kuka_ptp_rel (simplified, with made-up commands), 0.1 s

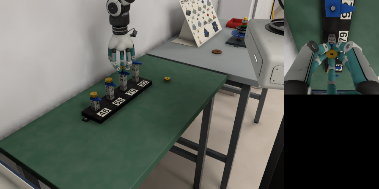R joints 17 51 91 -2 38 -122, 604 -194 129, 0 -1 -100, -27 96 -1, 22, tips 0 -18 147, 17 -6 147, 11 16 147, -11 16 146, -18 -6 147. Torso joints 870. Base. Camera 295 741 599, 20 -83 -53, -97 -22 -2

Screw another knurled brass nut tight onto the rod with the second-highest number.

PTP_REL {A1 0.09, A2 -0.01, A3 0.03, A4 0.33, A5 -0.06, A6 11.10}
GRIP(6.9)
